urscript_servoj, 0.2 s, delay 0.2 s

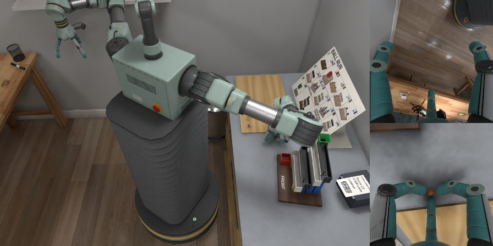R joints 34 85 -69 120 -134 73 116, 284 -444 5, 0 0 -100, 10 99 0, 22, tips 0 -19 132, 17 9 133, -16 9 133. L joints 100 41 72 115 -61 -119 -28, 49 607 280, 0 0 -100, 0 -100 0, 142, tips 0 82 147, 71 -41 147, -71 -41 147. Torso joints 421. Base. Camera -608 -653 1170, 49 42 -77, 58 -81 -7
servoj([0.5857, 1.4887, -1.2119, 2.1023, -2.3399, 1.2748, 2.0229]) # right
rq_move(216) # right
set_thumb([0.000, -0.019, 0.132]) # right
set_index([0.017, 0.009, 0.133]) # right
set_middle([-0.016, 0.009, 0.133]) # right
servoj([1.7435, 0.7161, 1.2639, 2.0134, -1.0669, -2.0813, -0.4851]) # left
rq_move(0) # left
set_thumb([0.000, 0.082, 0.147]) # left
set_index([0.071, -0.041, 0.147]) # left
set_middle([-0.071, -0.041, 0.147]) # left
set_torso([0.421])
set_base([0.000, 0.000, 0.0000])

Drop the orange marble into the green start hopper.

rq_move(243) # right
set_thumb([0.000, -0.012, 0.132]) # right
set_index([0.009, 0.005, 0.133]) # right
set_middle([-0.009, 0.005, 0.133]) # right
